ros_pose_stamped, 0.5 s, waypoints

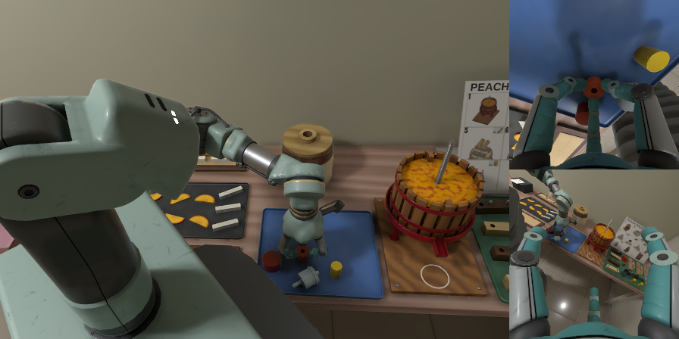R 341 -319 1214, 47 82 -33, 84 -52 -11, 142, tips 0 -82 147, 71 41 147, -71 41 147. L 403 167 818, 0 0 -100, 28 -96 0, 25, tips 0 20 145, 18 -11 145, -17 -11 145. Base. Camera 38 -217 1606, 39 60 -70, 79 -60 -7
right_pose: {position: {x: 0.3413, y: -0.3186, z: 1.2140}, orientation: {x: -0.726, y: -0.369, z: -0.484, w: 0.319}}
right_gripper: {position: 0.1421}
right_thumb: {thumb_x: 0.0000, thumb_y: -0.0818, thumb_z: 0.1467}
right_index: {index_x: 0.0707, index_y: 0.0408, index_z: 0.1467}
right_middle: {middle_x: -0.0707, middle_y: 0.0408, middle_z: 0.1467}
left_pose: {position: {x: 0.4029, y: 0.1672, z: 0.8180}, orientation: {x: -0.990, y: -0.141, z: 0.000, w: 0.001}}
left_gripper: {position: 0.0251}
left_thumb: {thumb_x: 0.0000, thumb_y: 0.0204, thumb_z: 0.1449}
left_index: {index_x: 0.0175, index_y: -0.0110, index_z: 0.1450}
left_middle: {middle_x: -0.0175, middle_y: -0.0109, middle_z: 0.1448}
base: {forward: 0.0000, left: 0.0000, turn_left: 0.000}

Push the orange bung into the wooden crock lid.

right_pose: {position: {x: 0.3413, y: -0.3181, z: 1.2141}, orientation: {x: -0.727, y: -0.369, z: -0.484, w: 0.319}}
left_pose: {position: {x: 0.5117, y: 0.2779, z: 0.9370}, orientation: {x: -0.990, y: -0.141, z: 0.000, w: 0.000}}
left_gripper: {position: 0.0103}
left_thumb: {thumb_x: 0.0000, thumb_y: -0.0077, thumb_z: 0.1277}
left_index: {index_x: -0.0158, index_y: 0.0094, index_z: 0.1181}
left_middle: {middle_x: 0.0157, middle_y: 0.0094, middle_z: 0.1180}
base: {forward: -0.0002, left: -0.0001, turn_left: 0.000}
